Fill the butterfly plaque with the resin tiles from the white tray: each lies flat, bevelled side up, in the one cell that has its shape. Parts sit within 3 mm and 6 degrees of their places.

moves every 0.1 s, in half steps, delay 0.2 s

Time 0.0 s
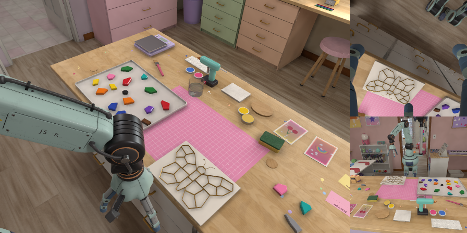C545 R482652327500600500433500575142t500418647i571541647m429541647e407550313

hold
B502498500
B508494500
B516489500
B525483500
B532478500
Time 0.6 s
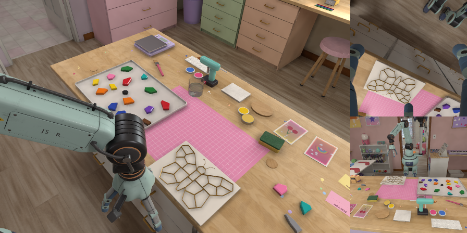C545 R484652327500600500433500575142t500418647i571541647m429541647e408550313

B538473499
B542470499
B546467500
B550465500
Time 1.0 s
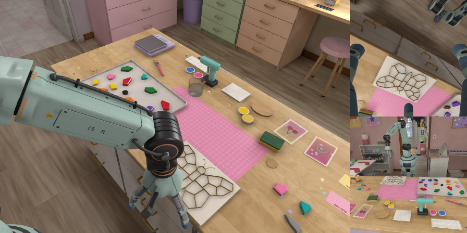C545 R502652329500600500434500575142t500418647i571541647m429541647e424550315

B550465500
B550465499
B549466499
B546468500
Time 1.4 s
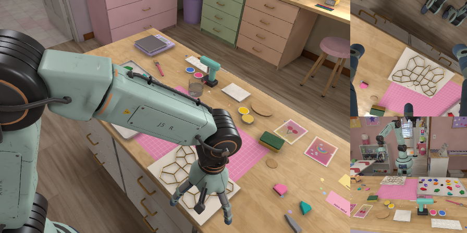C545 R529652332500600500434500575142t500418647i571541647m429541647e450550318

B542470500
B537474500
B531478500
B523484500
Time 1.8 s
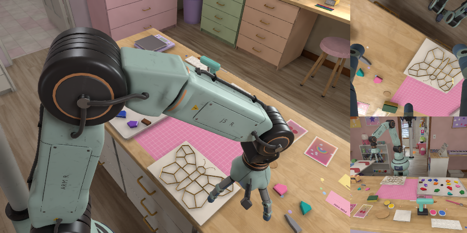C545 R553652334500600500434500575142t500418647i571541647m429541647e475550320

B515489499
B507495500
hold
hold
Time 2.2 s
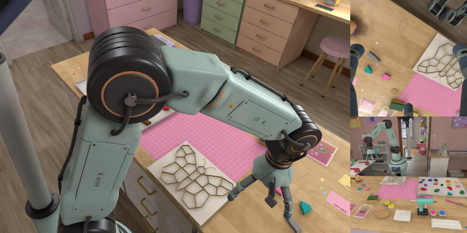C545 R564652335500600500434500575142t500418647i571541647m429541647e488550321

hold
hold
R492506514500502500500t500502500i498499500m502499500
R479512530500506500500t500512500i490494500m510494500
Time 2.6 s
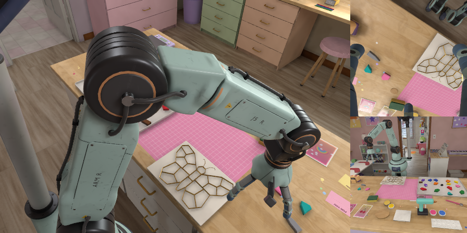C545 R563652335500600500434500575142t500418647i571541647m429541647e488550322

R465520549500510500500i490494500m510494500
R452528564500512500500t500510499i491495499m509495499
R447534575500512500500t500507499i491495499m509495499
R444536578502514501500t500506500i490495500m510495500
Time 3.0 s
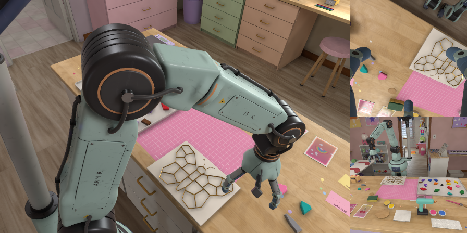C545 R558656343500600500438500578125t500429647i561535647m439535647e487549323

R443538580502514501500t500506500i489494500m511494500
R443538580502514501500t500506500i489494500m511494500
R443538580503516500500t500507500i490494500m510494500
R443540580502516501500t500508500i490494500m510494500
